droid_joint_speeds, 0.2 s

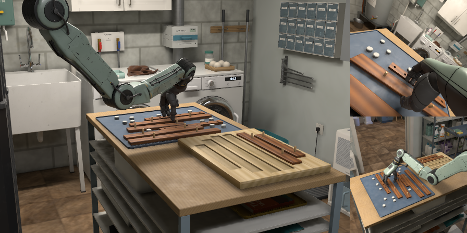R joints -24 35 72 35 -94 -67, 597 362 40, 1 0 -100, -12 99 0, 47, tips 19 23 148, 30 89 150, 8 89 150, -13 48 79. Torso joints 681. Base. Camera 27 -1492 568, 30 92 -27, 95 -31 0

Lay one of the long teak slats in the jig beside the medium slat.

[0.02, 0.06, -0.28, 0.00, 0.17, -0.14, 0.60, 0.000, 0.000, 0.000, 0.000, 0.000, 0.000, 0.000, 0.000, 0.000, 0.000, 0.000, 0.000, 0.000, 0.000, 0.000, 0.00]
